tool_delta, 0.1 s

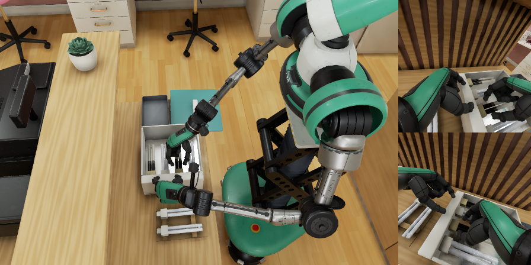R -55 1032 611, 3 90 -43, -100 -1 -9, 16, tips 15 25 124, 15 69 126, 7 43 74, -10 41 66, -21 39 59. L -90 1013 539, -7 67 74, 99 0 10, 32, tips 15 -14 124, 15 -79 126, 6 -44 74, -10 -40 66, -22 -39 60. Base. Camera 1134, 2 81 59, 100 -2 0

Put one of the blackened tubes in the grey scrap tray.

R493500514500500500501t500500500i500500500m500500500r500500499l500500500 L496499510500500500499t500500500i500500500m500500500r500500500l500500500
